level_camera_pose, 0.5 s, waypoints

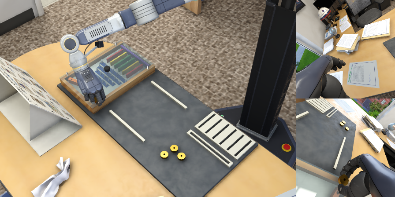R -238 1118 969, 1 100 0, 57 0 -82, 20, tips 16 28 124, 24 63 126, 7 64 125, -10 40 63, -21 39 57. L 496 776 639, 0 100 0, 58 0 82, 96, tips 15 12 123, 21 -106 124, 4 -106 125, -13 -107 122, -28 -104 102. Base. Camera 1189, -3 76 65, 100 4 0
R441779492501600500557500418020t500500500i500500500m500500500r500500500l500500500 L624694410500600500558500582096t500500500i500500500m500500500r500500500l500500500 B500500500

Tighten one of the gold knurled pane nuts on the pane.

R441780492500600500495500400004t501517495i498491497m499492497r500501494l500501496 L624694410500600501558500582096
